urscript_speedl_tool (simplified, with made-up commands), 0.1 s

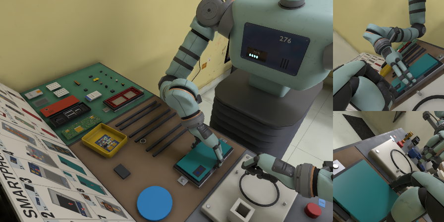R 121 514 409, 0 100 0, 72 1 -70, 78, tips 13 -8 104, 18 83 105, 3 83 105. L 206 457 309, -34 89 29, 75 44 -49, 0, tips 18 -37 67, 15 -40 105, 5 -37 62. Base. Camera 537, 0 64 77, 100 -1 0

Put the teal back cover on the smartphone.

right: speedl(in_tool([0.000, 0.000, 0.000, 0.00, 0.00, 0.00]), a=5)
right: rq_move(53)
right: set_thumb([-0.004, -0.035, -0.010])
right: set_index([-0.002, 0.027, -0.006])
right: set_middle([0.000, 0.010, -0.001])
left: speedl(in_tool([0.000, 0.000, 0.000, 0.00, 0.00, 0.00]), a=5)
left: rq_move(255)
left: set_thumb([0.000, 0.000, 0.000])
left: set_index([0.000, 0.000, 0.000])
left: set_middle([0.000, 0.000, 0.000])
set_base([0.000, 0.000, 0.00])
